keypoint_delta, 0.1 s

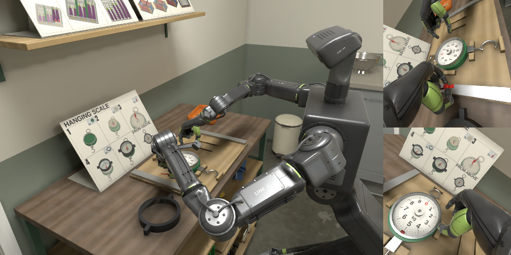R -28 611 1066, -15 98 -13, -92 -9 37, 26, tips 15 18 124, 15 75 125, 7 43 74, -10 41 66, -21 39 59. L -84 629 864, 0 100 -4, 6 -4 -100, 3, tips 17 -34 106, 19 -58 108, 6 -44 67, -10 -42 59, -21 -41 53. Base. Camera 1521, -1 45 90, 100 2 0

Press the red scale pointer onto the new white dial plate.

R520505547482495481488492471t500500500i500500500m500500500r500500500l501500500 L513495548496499505500499496t500498499i500504498m500500501r500500500l500500500 B500500500
